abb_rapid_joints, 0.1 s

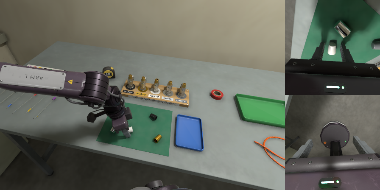R joints 154 7 -108 91 -84 63 167, 376 11 213, 0 0 -100, 0 -100 0, 110. L joints -18 127 15 109 -56 25 116, 494 362 20, 25 -7 -97, 29 96 0, 42. Torso joints 534. Camera 352 25 568, 38 61 -69, 87 -49 4
T_ROB_R: MoveAbsJ [154.4,7.1,-108.1,91.2,-83.8,63.3,166.7], vmax, fine, tool0;
T_ROB_R: g_MoveTo 110.0;
T_ROB_L: MoveAbsJ [-17.7,126.8,15.4,109.4,-55.6,24.7,115.8], vmax, fine, tool0;
T_ROB_L: g_MoveTo 42.4;
Set_torso [533.9];

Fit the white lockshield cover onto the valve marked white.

T_ROB_L: MoveAbsJ [-18.5,126.7,15.4,109.4,-55.0,24.0,115.9], vmax, fine, tool0;
